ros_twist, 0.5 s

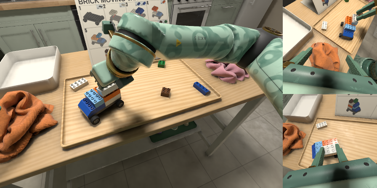R 554 -45 120, 58 26 -77, 40 -92 -1, 36. L 562 233 149, 26 -56 -79, -91 -40 -1, 110. Base. Head -21 45. Camera 225 -29 380, 66 -25 -71, -35 -94 0

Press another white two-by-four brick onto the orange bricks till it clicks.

right_twist: {linear: {x: -0.008, y: -0.004, z: -0.021}, angular: {x: 0.00, y: 0.00, z: 0.00}}
right_gripper: {position: 0.036}
left_twist: {linear: {x: 0.000, y: 0.000, z: 0.000}, angular: {x: 0.00, y: 0.00, z: 0.00}}
left_gripper: {position: 0.110}
cmd_vel: {linear: {x: 0.000, y: 0.000}, angular: {z: 0.000}}
head: {pan: 0.00, tilt: 0.00}
